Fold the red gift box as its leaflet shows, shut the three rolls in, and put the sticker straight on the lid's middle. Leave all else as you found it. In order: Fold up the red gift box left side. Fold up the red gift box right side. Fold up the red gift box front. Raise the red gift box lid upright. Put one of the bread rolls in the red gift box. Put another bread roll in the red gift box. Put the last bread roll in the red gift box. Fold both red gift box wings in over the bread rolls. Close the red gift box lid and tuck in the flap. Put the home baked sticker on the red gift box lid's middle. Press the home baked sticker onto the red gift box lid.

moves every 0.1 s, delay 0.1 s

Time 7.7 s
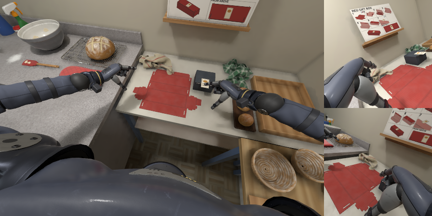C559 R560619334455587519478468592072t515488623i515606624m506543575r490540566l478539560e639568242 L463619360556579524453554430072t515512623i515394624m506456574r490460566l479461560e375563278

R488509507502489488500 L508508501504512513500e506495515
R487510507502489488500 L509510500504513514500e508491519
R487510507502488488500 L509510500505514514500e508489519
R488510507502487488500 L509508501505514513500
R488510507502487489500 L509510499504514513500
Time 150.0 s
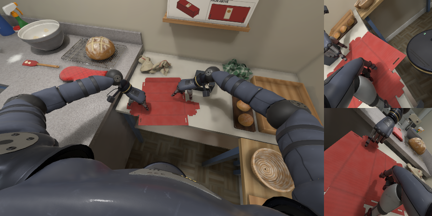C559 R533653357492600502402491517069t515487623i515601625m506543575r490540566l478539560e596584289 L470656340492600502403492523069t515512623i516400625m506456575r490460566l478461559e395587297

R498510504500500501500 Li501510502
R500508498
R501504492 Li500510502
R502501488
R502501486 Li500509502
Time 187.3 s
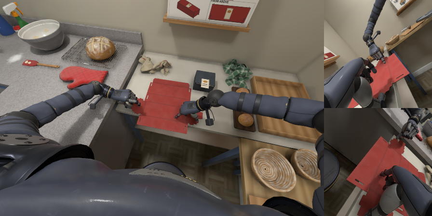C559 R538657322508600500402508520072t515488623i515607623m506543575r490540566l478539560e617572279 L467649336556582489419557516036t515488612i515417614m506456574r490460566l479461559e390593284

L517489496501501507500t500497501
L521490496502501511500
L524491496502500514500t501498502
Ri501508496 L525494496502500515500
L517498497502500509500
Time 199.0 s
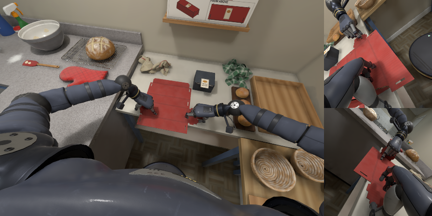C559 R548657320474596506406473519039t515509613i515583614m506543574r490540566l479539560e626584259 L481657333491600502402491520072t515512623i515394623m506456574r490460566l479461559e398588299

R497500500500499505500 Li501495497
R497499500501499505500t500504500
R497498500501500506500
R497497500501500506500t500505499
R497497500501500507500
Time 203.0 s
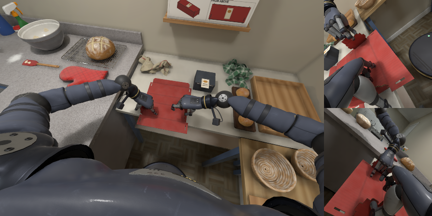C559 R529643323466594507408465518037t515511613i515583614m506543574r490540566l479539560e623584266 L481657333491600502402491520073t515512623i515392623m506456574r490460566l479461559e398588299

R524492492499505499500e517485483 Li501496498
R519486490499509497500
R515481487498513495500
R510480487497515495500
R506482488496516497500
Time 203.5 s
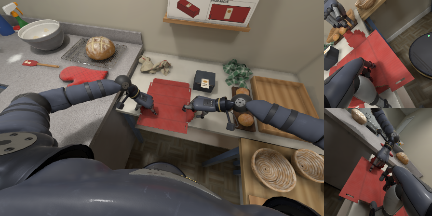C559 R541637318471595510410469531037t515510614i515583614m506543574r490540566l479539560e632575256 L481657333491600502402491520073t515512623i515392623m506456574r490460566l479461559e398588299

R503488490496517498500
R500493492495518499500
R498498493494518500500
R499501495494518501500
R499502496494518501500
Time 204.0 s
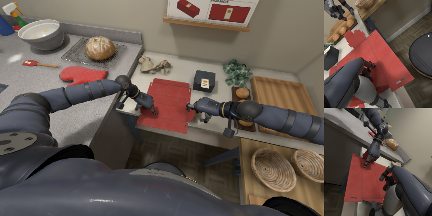C559 R543631313478597510423476559037t515510614i515583614m506543574r490540566l479539560e636568252 L481657333491600502402491520073t515512623i515392623m506456574r490460566l479461559e398588299

R498502496494518501500
R498502496494519501500
R499503496495519501500 Li500496498
R499503496495518501500
R498502496494518501500
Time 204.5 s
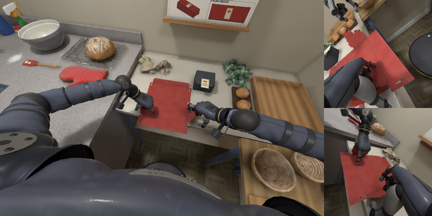C559 R542632310479597507448482584037t515510614i515583614m506543574r490540566l479539560e635578247 L481657333491600502402491520073t515512623i515392623m506456574r490460566l479461559e398588299

R498502496494518501500
R498503495494518501500e492513505
R498503495494517500500
R498503496494517500500
R498503496495518501500 Li501496498
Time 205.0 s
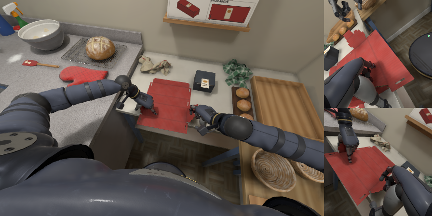C559 R541633307479598504478492597037t515510614i515583614m506543574r490540566l479539560e631586248 L481657333491600502402491520073t515512623i515392623m506456574r490460566l479461559e398588299

R499503496497518501500
R499504496500517500500
R499506497503516499500
R500508497505516498500e484521500
R500509497507517498500e483521499
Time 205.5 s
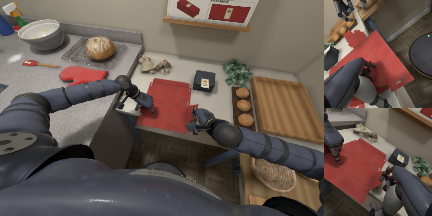C559 R540635305479598508511494599037t515510614i515583614m506543574r490540566l479539560e624596249 L481657333491600502402491520073t515512623i515392623m506456574r490460566l479461559e398588299

R499508498509517498500e481523498
R499508497509516498500e480524497
R500509497509516498500 Li501497498
R500509497509517498500
R499509496509517498500
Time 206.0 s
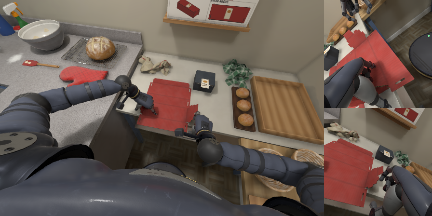C559 R541640304488595528539479589037t515510614i515583614m506543574r490540566l479539560e615608248 L481657333491600502402491520073t515512623i515392623m506456574r490460566l479461559e398588299

R498508496509516498500
R498509496508516498500e472524487
R498509495508517498500e469526481
R498509494509517498500e468524479 Li501496498
R497509495509517498500e468521479
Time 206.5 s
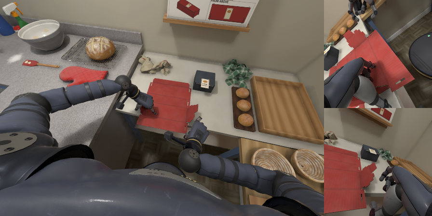C559 R540644302502590544563465569037t515511614i515583614m506543574r490540566l479539560e600620242 L481657333491600502402491520072t515512623i515393623m506456574r490460566l479461559e398588299

R497510495509517499500e467518479
R497509495509517499500e467516479
R497509494509516498500e466514480
R496510494508516498500e466511482
R496513496508515498500e467509483
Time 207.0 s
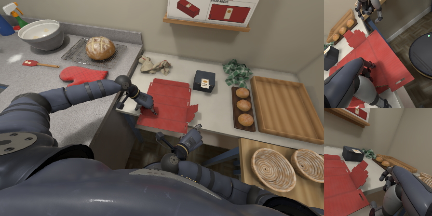C559 R539648300520581555579453539037t515511614i515583614m506543574r490540566l479539560e583630231 L481657333491600502402491520073t515512623i515392623m506456574r490460566l479461559e398588299

R497516498507512499500e470506483
R498521500504508499500e475504481
R500526503502505499500e477503481
R501521503e484502486
hold
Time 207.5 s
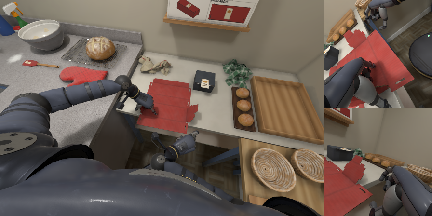C559 R538658299533574558584448518037t515511614i515583614m506543574r490540566l479539560e567633221 L481657333491600502402491520073t515512623i515392623m506456574r490460566l479461559e398588299

R500501501500500501500
hold
hold
hold
R502500507e496500498
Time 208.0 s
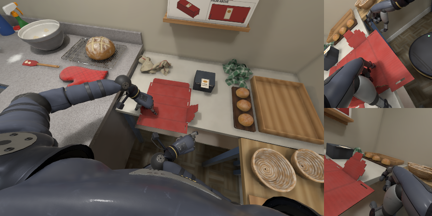C559 R538660299533574558584449518037t515511614i515583614m506543574r490540566l479539560e566633220 L481657333491600502402491520073t515512623i515392623m506456574r490460566l479461559e398588299

R503500514e492500498
R504498516499500501500e494500501
R503495514498499503500
R502491511497498507500
R503487508496498510500
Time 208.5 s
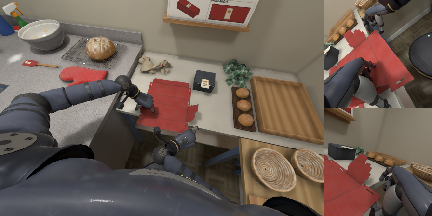C559 R540659305530577557585452520037t515510614i515583614m506543574r490540566l479539560e564633220 L481657333491600502402491520073t515512623i515392623m506456574r490460566l479461559e398588299

R503485508494498513500 Li501497498
R503485510493498515500
R502485512493497516500t502501499
R502486512494497515500t503499503i500504506
R502491508496497508500t504491510i500513511
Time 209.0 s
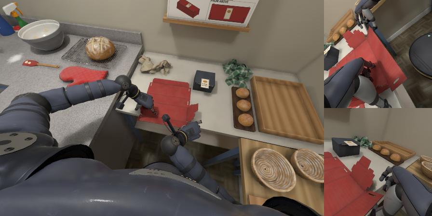C559 R540652310507587548593477528038t513510614i515583615m506543574r490540566l479539560e565633221 L481657333491600502402491520073t515512623i515392623m506456574r490460566l479461559e398588299

R501496503499497501500t504481510i500519508
R500500500501497498500t505481505i501516503 Li502498499
R500501499501498497500t505489500 Li503498499
R500501499501498497500t505495499 Li503498499
R500501500501498497500t504498499 Li503498499
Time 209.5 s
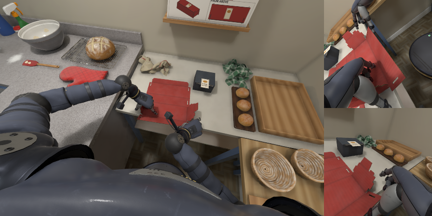C559 R540650311503588547592479533070t515490623i516605624m506543574r490540566l479539560e567633221 L481657333491600502402491519073t515512623i514392623m506456574r490460566l479461559e398588299

R500501500501498498500 Li503498499
R500501500501498498500 Li503498499
R500501500501497497500t503501500
R500501500501497497500
R501500499501498497500t503502501
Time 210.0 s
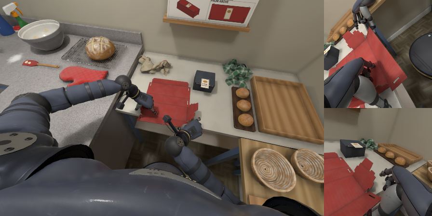C559 R540651311506587549589473537071t518488622i516605624m506543574r490540566l479539560e569633220 L481657333491600502402491519073t515512623i515392623m506456574r490460566l479461559e398588299

R501500499501498497500t502503501e508499501
R500501499501497498500t502504501
R500501500501497498500t501504501
R501501500501498497500t500504500 Li503499499
R501501500501498497500t500502500
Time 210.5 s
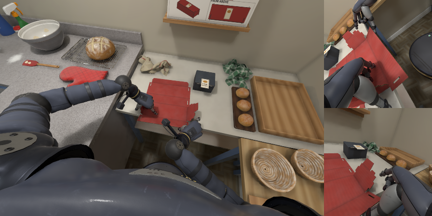C559 R540651310507585552585468541069t520490623i516605624m506543574r490540566l479539560e573632220 L481657333491600502402491519073t515512623i515392623m506456574r490460566l479461559e398588299

R500501500501497497500t501501500
R500500499501497498500
Rt501501500 Li503499499
R500500500t500502500
R500501500500500500500t499502500
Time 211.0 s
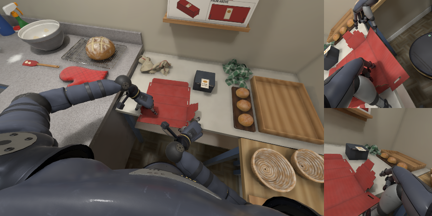C559 R540651310509584553583464544068t520491623i516605624m506543574r490540566l479539560e575632220 L481657333491600502402491519073t515512623i515392623m506456574r490460566l479461559e398588299

hold
hold
Li503499499
Rt499500500
hold
hold
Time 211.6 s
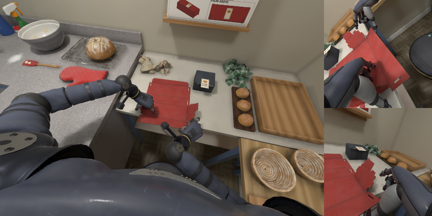C559 R540651310509584553583464544067t518492623i516605624m506543574r490540566l479539560e575632219 L482657333491600502402491519073t515512623i515392623m506456574r490460566l479461559e398588299

hold
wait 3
Rt499501500
hold
hold
hold
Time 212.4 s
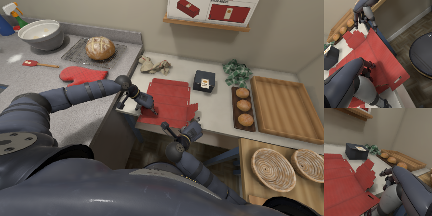C559 R541651310509584553583464544066t516493623i516605624m506543574r490540566l479539560e575632219 L482657333491600502402491519073t515512623i515392623m506456574r490460566l479461559e398588299

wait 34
R497498506499499502500 L499504498500499503500
R493496511498499505500 L499503497500497504500
R489495512498499506500 Li503498499
R487496510498499505500t503500501
R486497507499500504500
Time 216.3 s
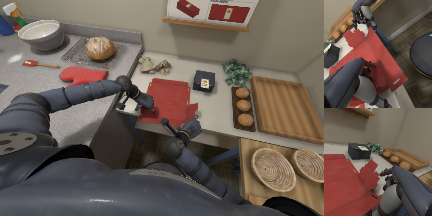C559 R538650313503586551584469545066t514493623i516605624m506543574r490540566l479539560e572632222 L481657333490599502402489516072t515512623i515393623m506456574r490460566l479461559e398588299

R486497506501501504500
R488496506501503506500t504501500
R490495507501506508500t505501500
R493494507502509510500e484501506
R494495507502511512500
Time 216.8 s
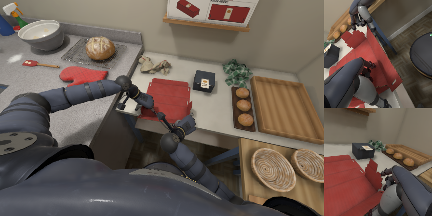C559 R531648316497585552588478542067t514492623i516605624m506543574r490540566l479539560e565633225 L481657333490599502402489516072t515512623i516393623m506456574r490460566l479461559e398588299

R495495507501513511500
R496496507500513510500
R497497505500509506500
Li502497499
hold
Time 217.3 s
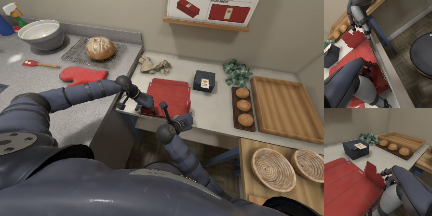C559 R529646319493584554597493524066t514493623i516605624m506543574r490540566l479539560e555633227 L482657333490599502402489516073t515512623i516392623m506456574r490460566l479461559e398588299

Li502498499
hold
hold
hold
hold
Li502499499
hold
hold
hold
Li502498499
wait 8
R499500502
hold
hold
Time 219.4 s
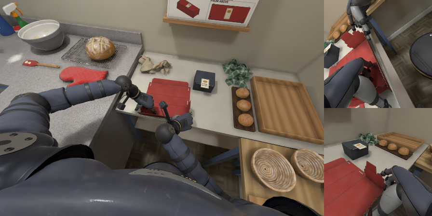C559 R528646320493584554597493523066t514493623i516605624m506543574r490540566l479539560e555633228 L482657333490599502402489516073t515512623i515392623m506456574r490460566l479461559e398588299

Li502498499
Li502498499
Li502498499
Li502498499
Li502498499
Li502498499
Li502498499
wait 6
Li502497499
hold
hold
Li502498499
Li502499499
Li502499499
R500500501500502501500e500500503 Li502499499
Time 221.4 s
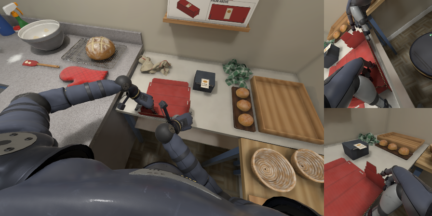C559 R528646320493584554597493523066t515493623i516605624m506543574r490540566l479539560e555633228 L481657333489599502402489516073t515512623i515392623m506456574r490460566l479461559e398588299

R499500502500504501500e500500507
R499499503500505502500e499499510 Li502499499
R498499503500505502500e499499510
R499499503500505501500e499499510
R499499503500504501500t504499500e500499511
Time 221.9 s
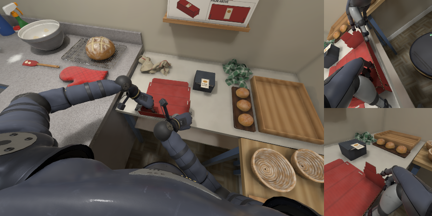C559 R528645320495583555598495517066t515494623i516606624m506543574r490540566l479539560e555633231 L482657333490599502402489516073t515512623i515393623m506456574r490460566l479461559e398588299

R499500504499504501500e501498511 Li502498499
R500500504499504501500e501498511
R500500503500503501500e503499509
R500500502e505499508 Li502498499
Re505499508 Li502498499
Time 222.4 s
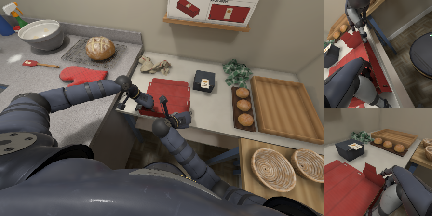C559 R528645322496584555599497512066t514493623i516606624m506543574r490540566l479539560e556632236 L482657333490599502402489516072t515512623i515393623m506456574r490460566l479461559e398588299

R500500502500501500500e505499508
R502501500500500500500
R505501498500497499500
R507501496500495499500e510502490 Li503498499
R508501495500494499500 Li503498499
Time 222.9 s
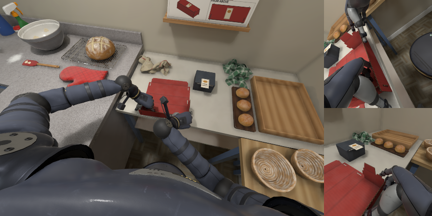C559 R529645321495583555599496515067t517492623i516605624m506543574r490540566l479539560e560632238 L482656333490599502402489516073t515512623i515392623m506456574r490460566l479461559e398588299

R506501496500495499500t499498501 Li503498499
Rt497497500
Rt497496500
hold
hold
